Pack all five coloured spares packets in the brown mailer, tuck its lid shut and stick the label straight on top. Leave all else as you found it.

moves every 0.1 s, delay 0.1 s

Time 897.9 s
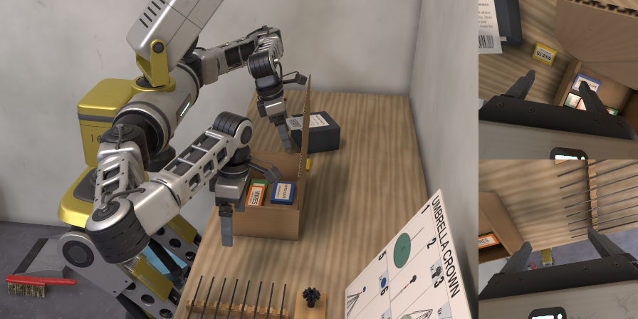C530 R495683504500600500479500402110e449647451 L531689613531595499503498400086e518647685

L515500551500490502500
L513500551499489502496
L509500552500489501500
L506500552500490501500
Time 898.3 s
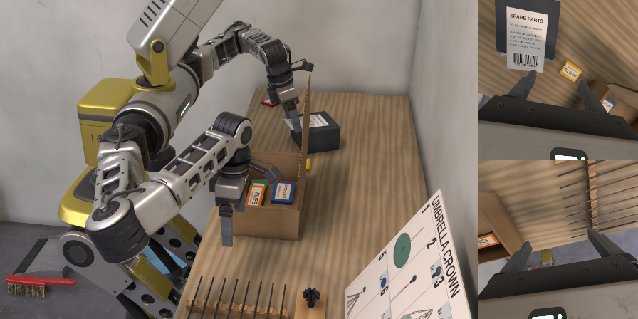C530 R495683504500600500479500402110e449647451 L538689638528596503521497402082e492649703

L504500552500490502500
L501500553500490502500
L497500553500490501500
L495500553500489501500e461503506
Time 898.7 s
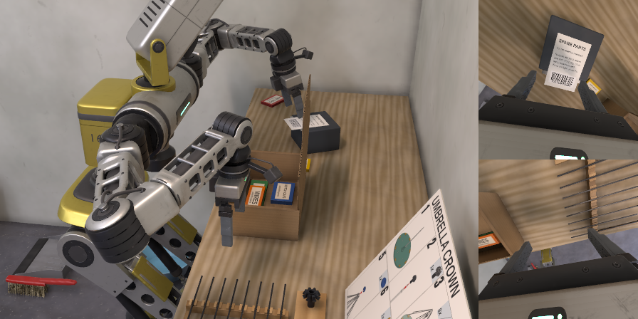C530 R495683504500600500479500402110e449647451 L540689658525597506533498406082e478649707

L493500553500489502500e466504504
L492500553500490502500e469504501
L492500553500490502500
L492500553500490502500
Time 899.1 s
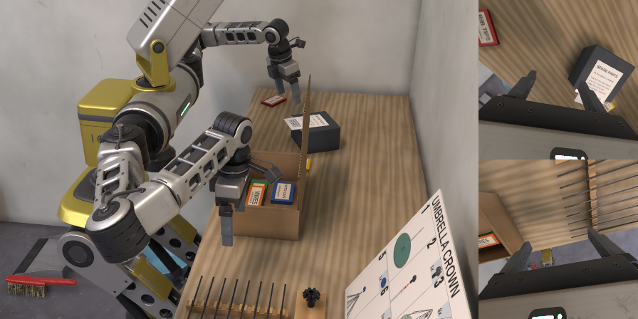C530 R495683504500600500479500402110e449647451 L537689681521597509547498412082e462650709

L492500553500490502500
L492500553500489501500
L492500553500489501500e491501500
L492500553500490502500e496502499
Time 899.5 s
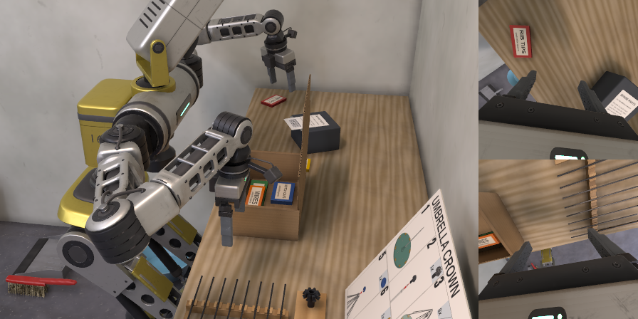C530 R495683504500600500479500402110e449647451 L534689704517598511560498420082e454649708

L492500553500490502500e500501500
L492504549500490502500
L495517535500493501500
L498529520500496500500
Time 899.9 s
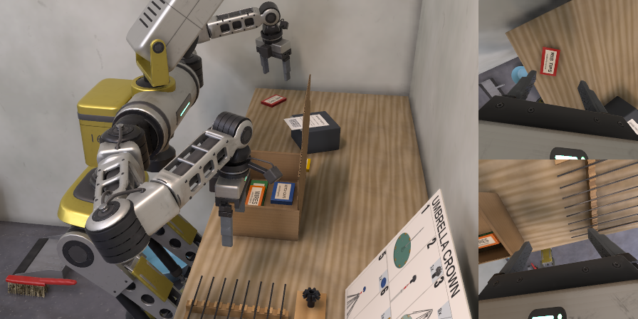C530 R495683504500600500479500402110e449647451 L530690727512598512572500430082e454650708

L499522509
hold
hold
hold
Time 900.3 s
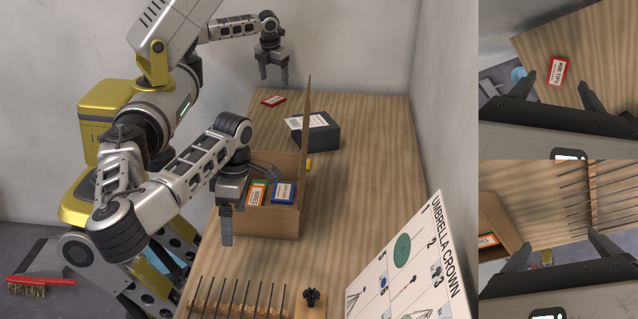C530 R495683504500600500479500402110e449647451 L529698732512599512574500433082e453650708

L500520499
L499538499500501500500
L499540499
L499531499500500500484e501503501
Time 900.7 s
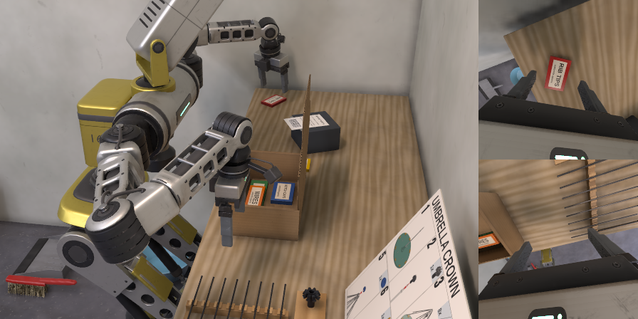C530 R495683504500600500479500402110e449647451 L529706732512599513574500433082e453650708

L500519499e501503501
L500509500e501502501
L500503500e500500500
Le500500501
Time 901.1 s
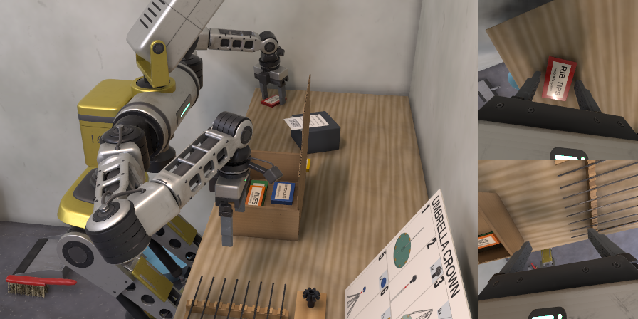C530 R495683504500600500479500402110e449647451 L529715732512599513574500433066e453651708

hold
L500500500500501500475
hold
hold
